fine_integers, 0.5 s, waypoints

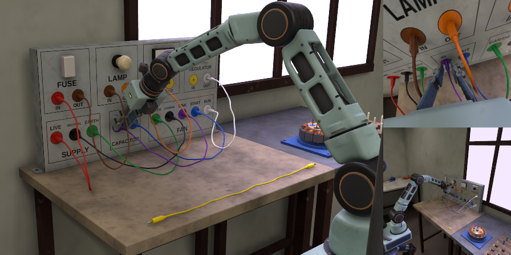R 776 87 111, 72 3 -70, -1 -100 -6, 24. Base. Camera -421 831 504, 74 -62 -28, -64 -77 2
77588,8749,11125,-28500,512,-12020,2376,0,0,0

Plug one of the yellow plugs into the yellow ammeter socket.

66349,8813,21148,-27708,-2791,-11522,2373,15,0,0
